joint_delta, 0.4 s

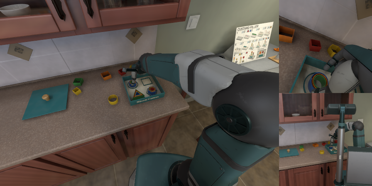R joints -29 5 114 22 24, 508 276 963, -4 26 -97, 99 17 0, 32, tips 15 14 125, 15 80 126, 6 43 74. Torso joints 478. Base. Head 6 50. Camera 17 181 1426, 64 7 -76, 11 -99 0

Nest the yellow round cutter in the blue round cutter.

R467477486547431508t500494500i500505500m500500500 B500500500
